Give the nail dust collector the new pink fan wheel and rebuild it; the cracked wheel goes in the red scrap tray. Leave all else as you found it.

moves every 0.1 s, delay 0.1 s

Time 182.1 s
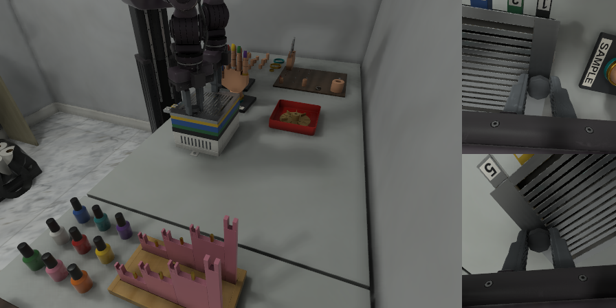C538 R473592415500600500590500544026e405496414 L487592452499600500549500587026e526474493

R500501501500555500500e501501500 L502501499499555500500e497499498
R500501501500556500500e502500500 L501501498499555500500e498501498
R500501501500556500500e501501500 L501501498499556500500e498502498
R500501501500556500500e501504500 L501501498499556500500e500503499
R500501501500556500500e501502500 L500501498499556500500e500503499
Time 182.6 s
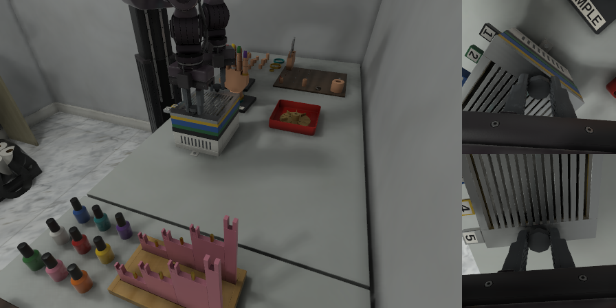C538 R473592415500600500583500444026e405496414 L487592453500600501600500502026e525473493

R499501501500556500500e501501500 L500501498499556500500e500503499
R499501501500555500500e502500500 L500501498499555501500e500503499
R499501501500555500500e502501500 L499502498499555501500e500503499
R499501501500556500500e503500501 L499502498499556501500e498499499
R499501501500556500500 L499502498500556501500e500502499
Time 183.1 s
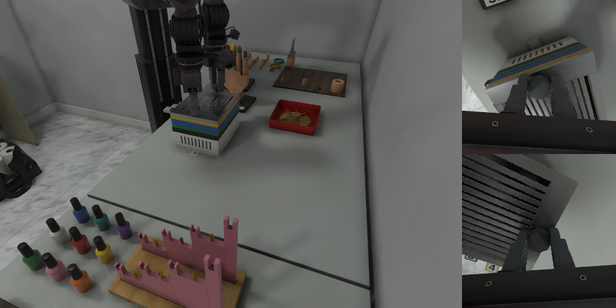C538 R473592415500600500494500400026e404496414 L487593452501600501552500415026e525472493

R499501501500555500500e503502500 L499502499500555500500e500502499
R499501501500555500500e503502501 L499502499500555501500e499502499
R499501501500551500510 L498502499500551501510
R499501502500532500500 L498502500500532500500
R499501502500512500500 L499502500500513500500
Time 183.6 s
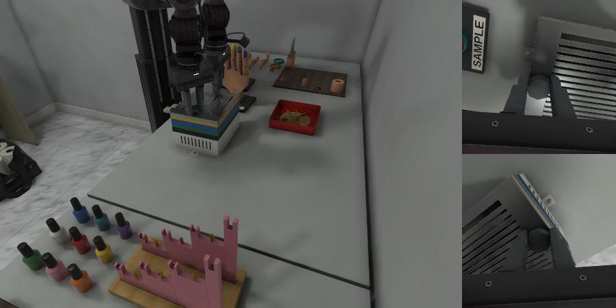C538 R473592414500600500414500449026e404498413 L487593452500600500459500409026e523470492

hold
hold
L499501501
R500499501
hold
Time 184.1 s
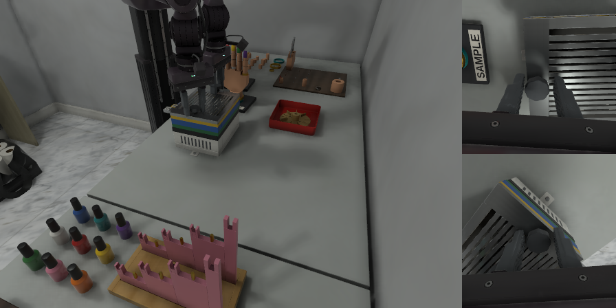C538 R473593414500600500412500453036e404498413 L487593452500600500454500411036e523471492

hold
hold
hold
R500499501500477500500 L500499501500477500500
R500499501500454500500e506490501 L500499501500454500500
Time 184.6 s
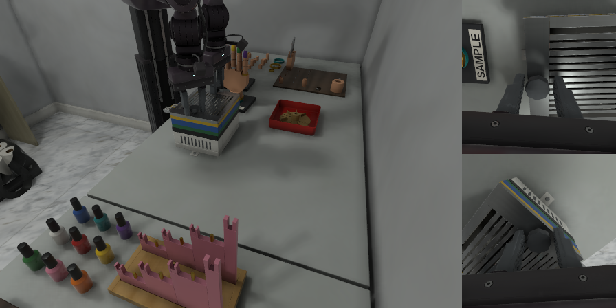C538 R473593414500600500419500441036e404498414 L487593452500600500467501406036e524472492

R500499502500446500500 L500499502499446500500
R500499502499445500500e506487501 L501500502499445500500
R500499502500445500500 L500500502500445500500
R500498501500445500500 L499499501500445500500
R499499501500445500500e508486503 L500499501500445500500
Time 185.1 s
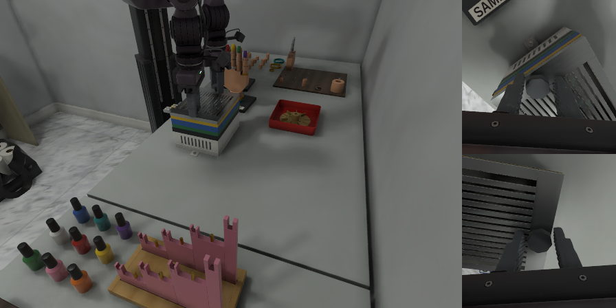C538 R473593415500600500509500400036e406491414 L487593452500600500564500423036e531481494

R500499501500445500500 L500499501500445500500
R500499501499445500500 L500499501500445500500
R500499502500445500500e509487504 L500499501500445500500
R500499501500445500500 L499500502500445500500
R500499501500446500500e505494502 L499500502500445499500e503513502
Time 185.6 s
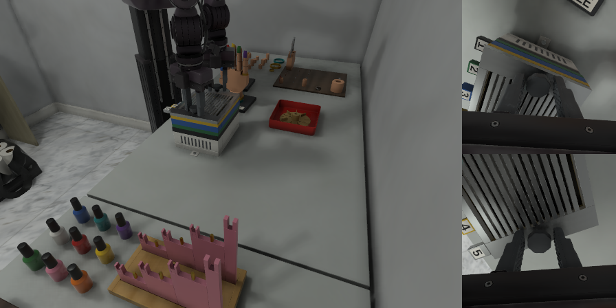C538 R473593415500600500591500458036e410483416 L487593452500600500598500517036e536491497

R499499501500446500500 L500499501500445499500
R499499501500445499500e501501500 L500499500500445500500
R500499501500445499500e500504499 L499500501500445500500
R499500501500445500500e502502500 L500499501500445500500e501503500
R500499501500445500500e504501501 L500499501500446500500
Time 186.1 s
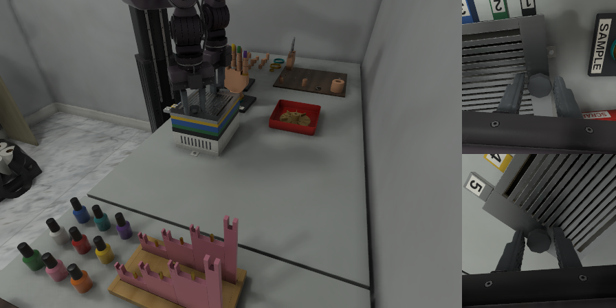C538 R473593415500600501582500557036e410482416 L487593452500600500534500594036e537496498

R500498501499445500500e503500501 L500499502500446500500e500501500
R500498501499445500500e501501500 L499499502500445500500e500499499
R499499501500445500500e502503500 L499499501500445500500e498498498
R499500501500445500500e504501501 L499500501500445500500e499500498
R500499501500445500500e502502500 L500499501500445500500e501503500
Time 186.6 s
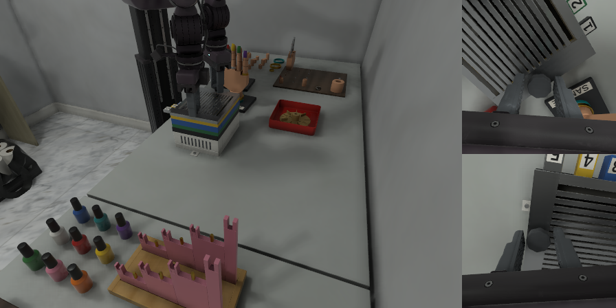C538 R473593415500600500492500600036e410482416 L487593452500600500437500577036e537496498

R500499501500445500500 L500499501500445500500e500501499
R499499501500445500500e501501500 L500499501500445500500
R500499501500446500500e500505499 L500499502500446500500e500499499
R499500502500450500464 L500500502500450500464
R500499501500468500500e503499501 L500499501500468500500e500502499
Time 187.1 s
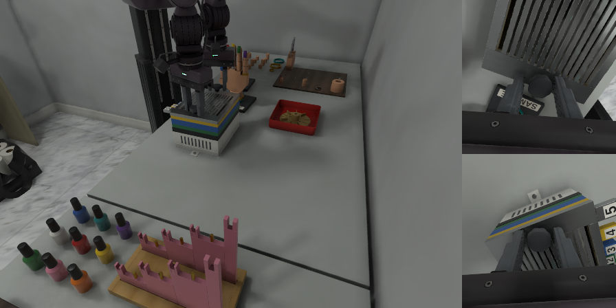C538 R473593415500600500411500546036e410481416 L487592452500600500401500487036e538497498

R500498501500488500500 L500499501500488500500
hold
hold
hold
hold
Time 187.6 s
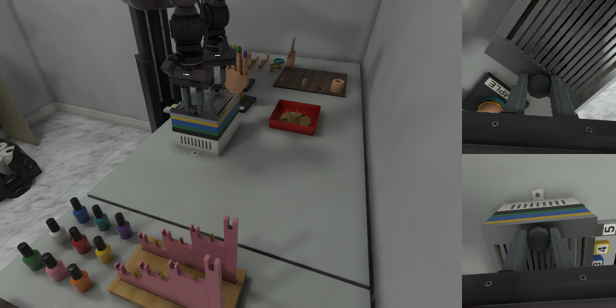C538 R473592415500600500407500536026e410481416 L487592452500600500403500477026e538497498

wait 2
R500500501500523500500 L500500502500523500500
R500500501500547500500 L500500502500546500500
R499500501500555500500 L501500502500554500500e495486496
R499500501500555500500 L501500502500555500500
R499500501500555500500 L501500502500555500500
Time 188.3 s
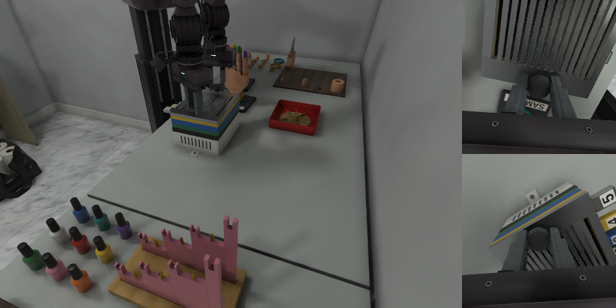C538 R473592415500600500448500586026e407487415 L487592452500600500408500540026e536491497

R499500501500555501500 L501500502500555500500e494484496
R499500501500555501500 L501500501500555500500
R499500501500555500500 L502500501500556500500
R499500502500554500500e498511499 L502500501500555500500e490484495
R499500502500555500500 L502500501500555499500
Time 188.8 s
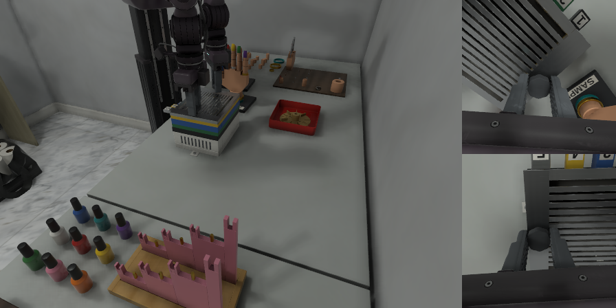C538 R473592414500600500548500588026e405494414 L487592452499600500489500599026e533483495

R499500502500555500500e501504500 L502500501499555499500e494492497
R499500502500555500500 L502500500499555500500e489484496
R499500502500555500500e502501500 L502500500500555500500e490486496
R499500502500555500500e503499501 L502500500499555499500e485483495
R500500502500555500500e503498501 L502500500499555500500e488486496
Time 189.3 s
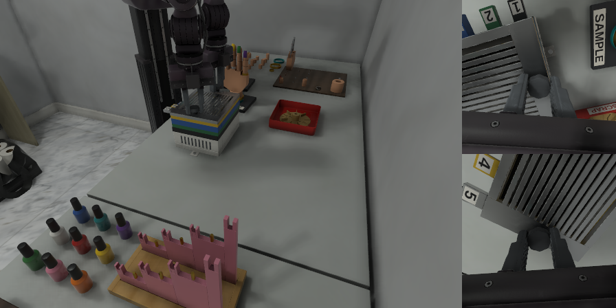C538 R473592414500600500600500503026e404496414 L487592452499600501580500560026e527474493

R500500502501555500500e503501500 L501500500499555500500e495495498
R500500502500554500500e502500500 L501500500499555500500e499501499
R500500502500555500500e502501500 L501500499499556500500e499502499
R500500502500555500500e501503500 L501500499499555500500e498500499
R500500502500555500500e502501500 L500500499500555501500e500502499
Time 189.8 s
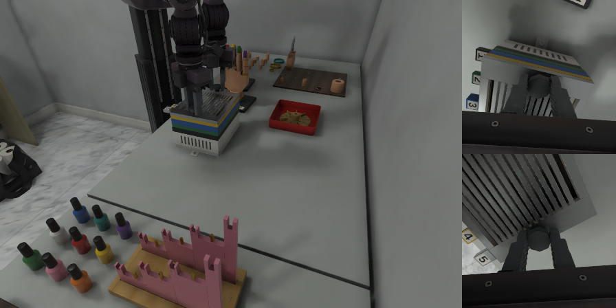C538 R473592414500600500552500415026e404496414 L487593452501600501592500460026e525472493

R500500502500555500500e502501500 L500500500500555501500e502504500
R500500501500555500500e503499500 L500500500500555501500e499501499
R500500501500555500500e502501500 L500500500500555501500e501501500
R500500501500555500500e503500501 L500500500500555501500e499501499
R500500501500554500500 L500500500500555501500e499501499
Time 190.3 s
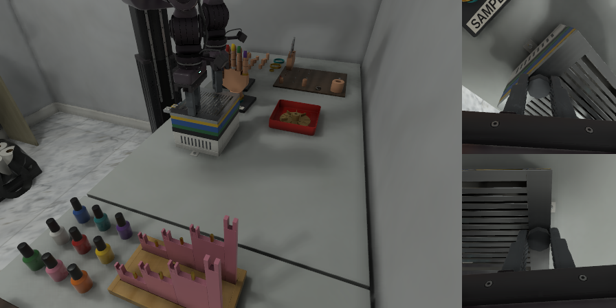C538 R473592415500600500453500412026e405495414 L487593452501600500512500401026e525472493

R500500501500550500510 L500500501500550500510
R500500501500532500500 L500500501500532500500
R500500501500512500500 L500500501500512500500
hold
L500500501500500500500
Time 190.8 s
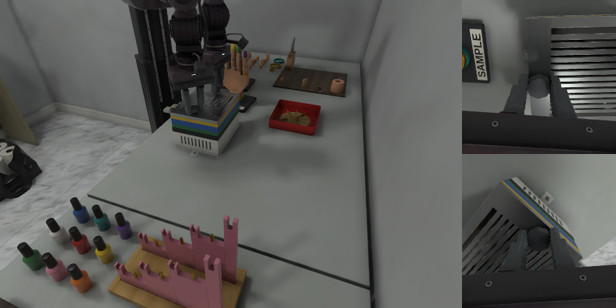C538 R473593415500600500411500454033e404498414 L487593452500600500454500411026e523470492

hold
hold
hold
hold
hold
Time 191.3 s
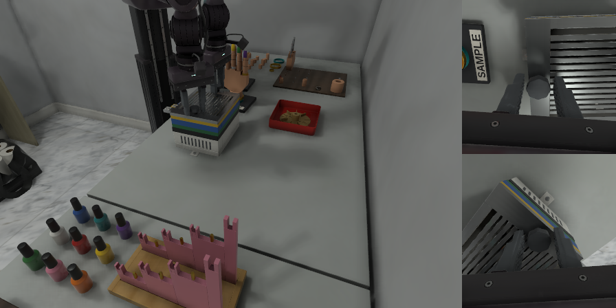C538 R473593415500600500412500453036e404498414 L487593452500600500454500411036e523470492

hold
hold
L499500502
hold
L500499502
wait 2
R500499501500477500500e504494501 L500500501500477500500
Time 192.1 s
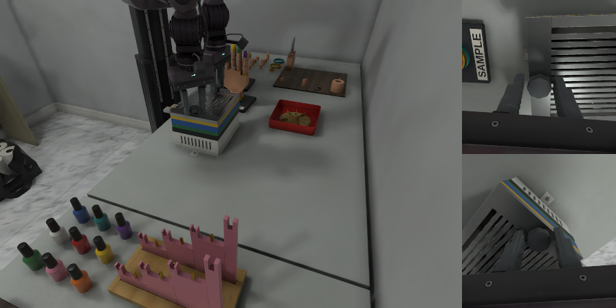C538 R473593415500600500412500453036e404498414 L487593452500600500454500411036e523470492

R500499501500454500500 L500500501500454500500
R500499501500446500500e505488500 L500500502500446500500
R500500502500445500500 L500499502500445500500
R500499502500445500500e508486502 L500499501499445500500
R499499502500445500500 L500499501499445500500
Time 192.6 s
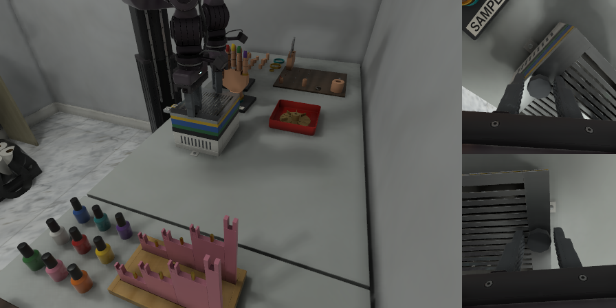C538 R473593415500600500488500401036e406491414 L487593452500600500547500412036e530479494

R499499501500445500500 L500500501500445500500
R499500501500445500500 L500500501500445500500
R500499501500445499500e509486504 L500499501500445500500
R500499501500445500500 L500499501500445500500
R500498501499445500500 L499499502500445500500
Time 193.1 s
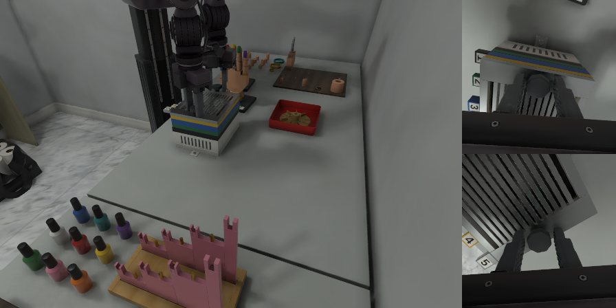C538 R473593415500600501580501440036e409484416 L487593452500600500600500496036e535489497

R500499501500445500500e505495502 L500500501500445500500e503513502
R499499502500446500500 L499500501500446500500
R499500501500446500500e501501500 L499499501500446499500
R500499501500445499500e499504499 L499499501500445500500
R499500501500445500500e502502500 L500500501500445500500e501504501
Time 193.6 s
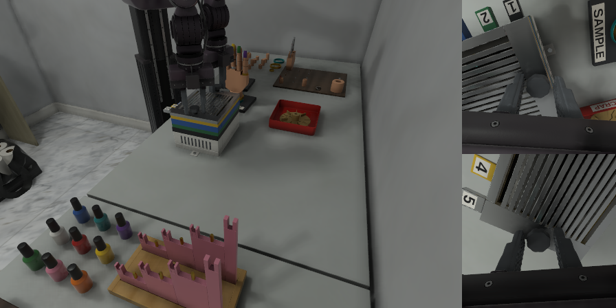C538 R473593415500600500592500539036e410482416 L487593452500600500553500585036e537496498

R500499501500445500500e504501501 L500500501500445500500
R500499501500445500500e504501501 L499499501500445500500e499500499
R500499501500445500500e502502500 L500499501500445500500e500499499
R500499501500445500500e502502500 L500499501500445500500e499502499
R499499501500445500500e503500501 L500500501500445500500e499501499
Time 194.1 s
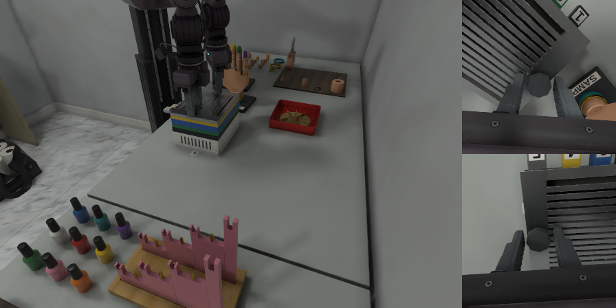C538 R473593415500600500513500599036e410482416 L487593452500600500454500589036e538496498

R499499501500445500500e501502500 L500500501500445500500e500500499
R500499501500445500500 L499499501500445500500e499498499
R500500501500445500500e502502500 L499499501500445500500
R500499501500446500500e500504499 L500499502500446500500e499503499
R499500501500450500464e501502500 L500500502500450500464e499500499
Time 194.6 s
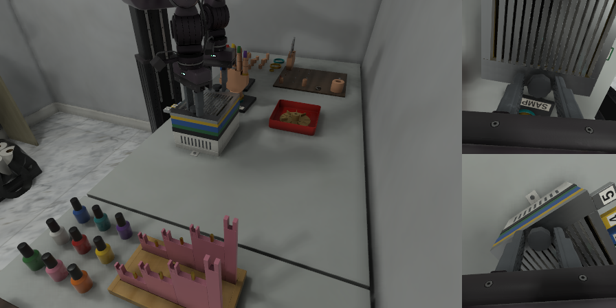C538 R473593415500600500421500561036e410482416 L487593452500600500400500505036e538497498

R500499501500468500500 L500499501500468500500
R499499502500488500500 L499499501500488500500
hold
hold
hold
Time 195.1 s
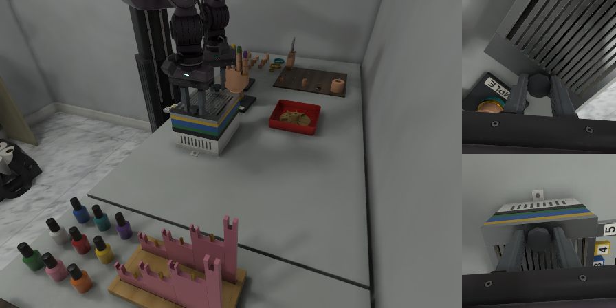C538 R473593415500600500407500536036e410481416 L487593452500600500403500477026e538497498

hold
hold
hold
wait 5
R499500501500523500500 L500500502500523500500
R499500501500546500500 L500500502500546500500e497489497
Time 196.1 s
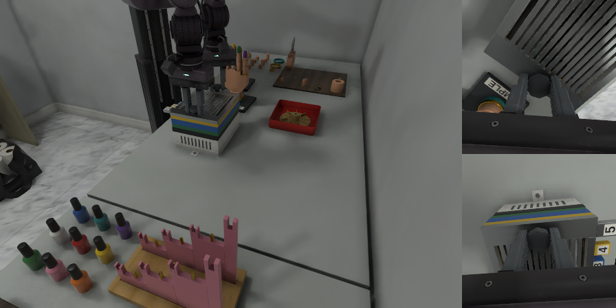C538 R473593415500600500409500540026e410482416 L487593452500600500402500481026e537496498

R499500501500555500500 L500500502500554500500
R499500501500555500500 L500500502500555500500e495485496
R499500501500555500500 L500500502500555500500
R499500501500555500500 L500500502500555500500
R499500502500555500500 L500500502500556500500e493485496
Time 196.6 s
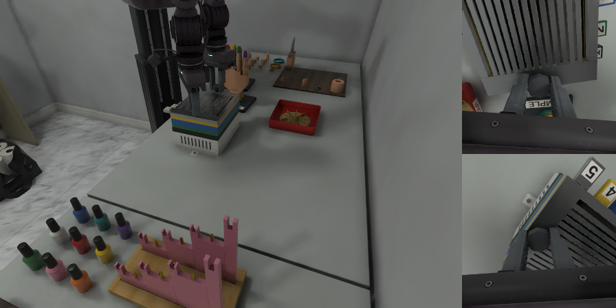C538 R473593415500600500487500599026e406490414 L487593452500600500433500574026e535488496

R499500502500555500500 L501500502500555500500
R499500502500555500500 L501500502500555500500
R499500502500555500500e499511500 L501500502500555500500e488484494
R499500502500555500500e501503500 L501500501500555500500
R499500502500555500500e502501500 L500500501500555500500
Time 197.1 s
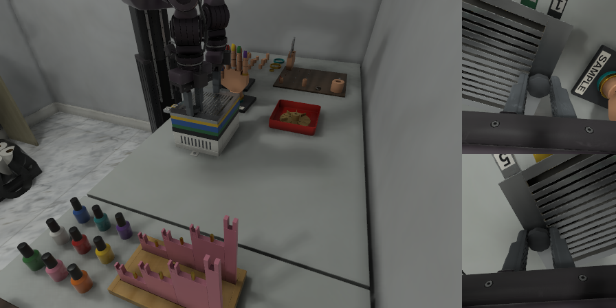C538 R473593414500600500579500561026e404496414 L487593452500600500530500595026e530479494

R499500502500555500500e502501500 L500500501500555499500
R499500502500555500500e501503500 L500500501500555499500
R499500502500555500500e502501500 L501500501500555500500e491492497
R499500502500555500500e502501500 L501500501500555500500e498499499
R499500502500555500500e501502500 L501500501500555500500e500502499
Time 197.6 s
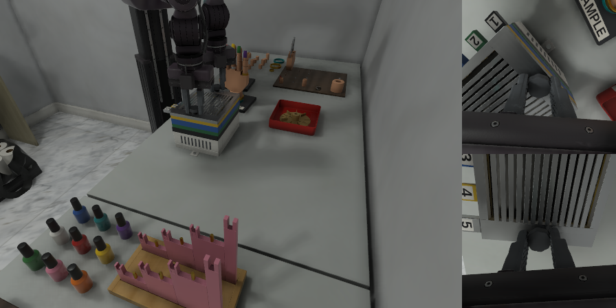C538 R473593414500600500593500462026e404496414 L487593452500600501598500522026e525472493

R499500502500555500500e502501500 L501500501500555500500e500503499
R499500502500555500500e502501500 L500500501500555500500e499500499
R499500502500555500500e502500500 L500500501500555500500e500501499
R499500502500555500500e502501500 L500500501500555500500e502503500
R499500502500555500500e503500501 L500500501500555500500e501501500
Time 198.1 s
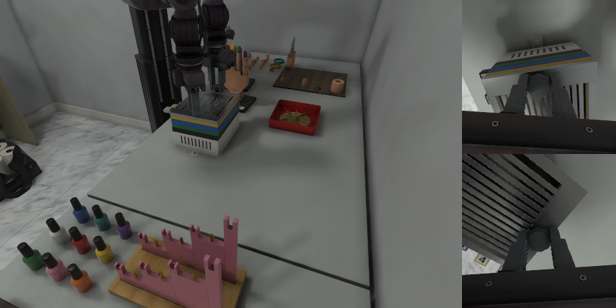C538 R473593415500600500514500401026e404496414 L487593452500600500568500426026e525473493

R499500502500555500500 L500500501500555500500e501501500
R499500501500555500500e503501501 L500500501500555500500e499500499
R499500501500554500500 L500500501500554500500e499500499
R499500501500550500510 L500500502500550500510
R499500501500532500500e502504500 L500500502500532500500
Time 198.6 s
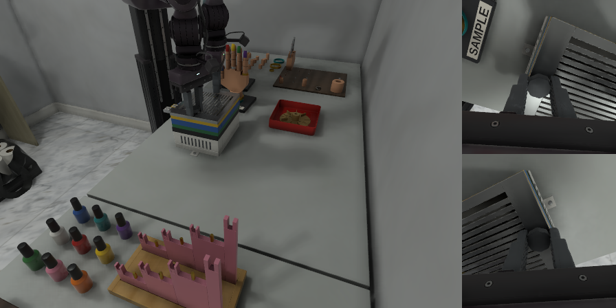C538 R473593415500600500422500437026e404498413 L487593452500600500472500404026e524471492

R499500501500512500500 L500500502500512500500
hold
R501499502500500500500
L500500501500500500500
hold
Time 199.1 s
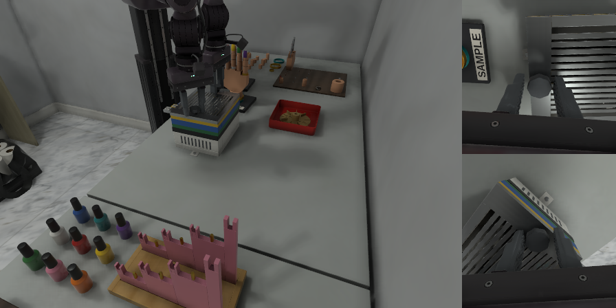C538 R473593415500600500411500454036e404498414 L487593452500600500454500411036e523470492

hold
hold
R500499501500477500500 L500499501500477500500
R500499501500454500500 L500499501500454500500
R501499502500446500500 L501500502500446500500
R500499502500445500500e506487501 L501500502499445500500
